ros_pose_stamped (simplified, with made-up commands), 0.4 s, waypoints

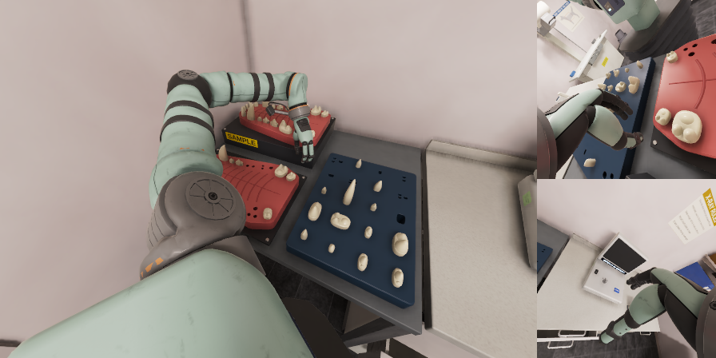R 430 -172 489, 0 0 -100, 100 0 0, 81, tips 13 -10 103, 18 89 104, 3 90 105. L 389 431 86, 0 1 -100, 16 99 1, 33, tips 13 -17 104, 20 -62 105, 6 -62 105. Base. Head 58 44. Camera 68 72 468, 33 62 -71, 85 -52 -5
right_pose: {position: {x: 0.4299, y: -0.1721, z: 0.4889}, orientation: {x: 0.707, y: 0.707, z: -0.001, w: 0.000}}
right_gripper: {position: 0.0806}
right_thumb: {thumb_x: 0.0126, thumb_y: -0.0103, thumb_z: 0.1033}
right_index: {index_x: 0.0178, index_y: 0.0890, index_z: 0.1043}
right_middle: {middle_x: 0.0034, middle_y: 0.0896, middle_z: 0.1053}
left_pose: {position: {x: 0.3892, y: 0.4313, z: 0.0859}, orientation: {x: -0.078, y: -0.997, z: -0.006, w: 0.002}}
left_gripper: {position: 0.0327}
left_thumb: {thumb_x: 0.0129, thumb_y: -0.0166, thumb_z: 0.1039}
left_index: {index_x: 0.0198, index_y: -0.0616, index_z: 0.1049}
left_middle: {middle_x: 0.0057, middle_y: -0.0622, middle_z: 0.1050}
base: {forward: 0.0000, left: 0.0000, turn_left: 0.000}
head: {pan: 1.021, tilt: 0.761}

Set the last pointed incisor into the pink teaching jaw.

right_pose: {position: {x: 0.4294, y: -0.1720, z: 0.4891}, orientation: {x: 0.707, y: 0.707, z: 0.000, w: 0.000}}
left_pose: {position: {x: 0.4846, y: 0.3168, z: 0.0746}, orientation: {x: 0.125, y: -0.992, z: 0.000, w: -0.001}}
left_gripper: {position: 0.0331}
left_thumb: {thumb_x: 0.0127, thumb_y: -0.0160, thumb_z: 0.1039}
left_index: {index_x: 0.0198, index_y: -0.0617, index_z: 0.1049}
left_middle: {middle_x: 0.0058, middle_y: -0.0627, middle_z: 0.1050}
